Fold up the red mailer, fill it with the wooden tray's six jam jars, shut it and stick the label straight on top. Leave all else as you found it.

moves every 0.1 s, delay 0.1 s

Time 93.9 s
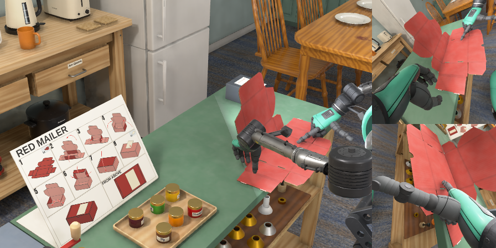C530 R628747653499599513404503471074t622501532i527649590m506532581r491530578l481532573e729682683 L553715567507600504504504400036t515479624i521428625m504428626r487427622l472425609e592648473

Rm498505509 L503501493496508507500
L500500499
Rm500505509 L499501501
Ri498491511m502505510 L499501502499500500500
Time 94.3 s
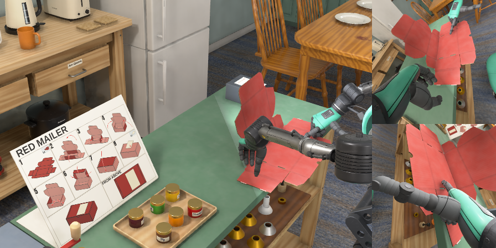C530 R628747653499599512404502471074t622501532i528648590m504532581r491530578l481532573e729681683 L554716565500600501497501400036t515479624i521428625m504428626r487427622l472425609e593644473

Ri497491511
Ri497491511m502505510
Ri497491511
hold
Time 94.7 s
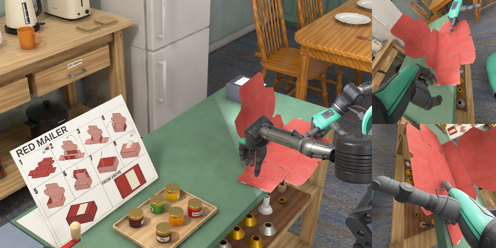C530 R628747653499599512404503471074t622501532i526648590m507532581r491530578l481532573e729681683 L554715564500600500497500400036t515479624i521428625m504428626r487427622l472425609e593644473

Ri498491511m499505509 L498501502
Ri499491511m498505509 L497502503
Ri500491511m497505508 L497502504
Ri501491511
Rm498505508
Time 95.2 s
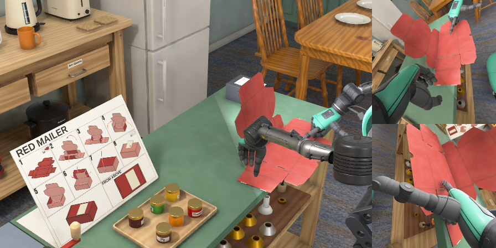C530 R628747653499599512404502471074t622501532i528648590m504532581r491530578l481532573e729681683 L554716565500600500497500400036t515479624i521428625m504428626r487427622l472425609e592646473

hold
Ri499491511m500505509 Lt505506500i500494500m500504500r500504500l500504500
Ri498491511m502505509 Lt511522500i500486501m499507502r499507501l499511500
Ri497491511 Lt511521501i499486500m500513495r500513496l500512499
Rm502505510 Lt510522499i500486500m500513495r500513496l500512498
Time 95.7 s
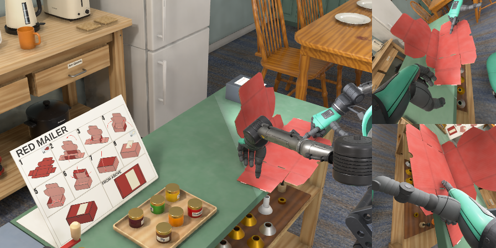C530 R628747653499599512404502471074t622501532i527648590m506532581r491530578l481532573e729681683 L554716565500600500497500400056t524497625i521416626m504436626r487435622l472434609e592646473

Ri497491511 Lt510522495i502486499m501512495r501512495l502511497
Ri498491511m500505509 Lt511522492i502486498m501511494r501511494l503510497
Ri499491511 Lt512521489i502486497m500511493r502511494l504510496
Ri500491511m498505509 Lt513515489i501487496m500511492r502511493l504509496
